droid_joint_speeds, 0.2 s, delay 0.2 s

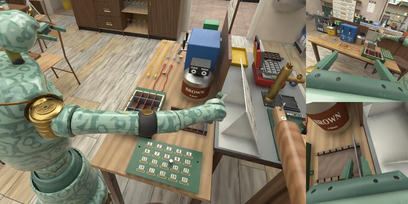R joints 100 49 -105 34 -65 68 -77, 689 -505 90, 50 30 -81, 50 -86 -1, 24. L joints 12 45 58 129 -98 104 -51, 377 362 331, 66 -72 -21, -74 -67 -1, 110. Torso joints 242. Base. Camera 73 -750 769, 50 52 -69, 73 -69 0

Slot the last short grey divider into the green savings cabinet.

[-0.18, -0.08, 0.08, -0.16, 0.09, -0.05, -0.12, 0.78, 0.00, 0.00, 0.00, 0.00, 0.00, 0.00, 0.00, 0.00, 0.000, 0.000, 0.000, 0.00]
